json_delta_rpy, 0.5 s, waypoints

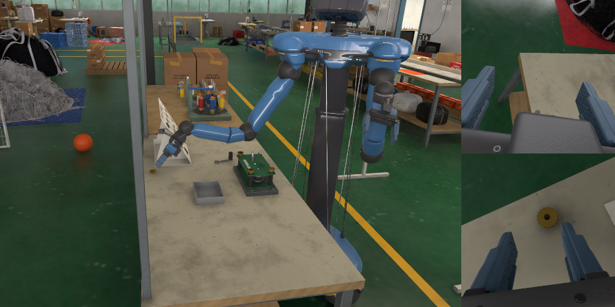R 447 -755 864, 24 -55 -80, -95 -30 -8, 50. L 601 213 1189, 84 0 -54, 16 -95 25, 94. Base. Camera 2001 110 1621, -88 -28 -37, -32 95 3

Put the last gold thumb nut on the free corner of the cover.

{"right": {"position": {"x": 3.1, "y": -41.2, "z": -2.9}, "rotation": {"roll": 1.8, "pitch": 5.2, "yaw": -2.8}}, "left": {"position": {"x": 0.0, "y": 0.3, "z": -0.2}}, "base": {"forward": 0.1, "left": 0.0, "turn_left": 0.0}}
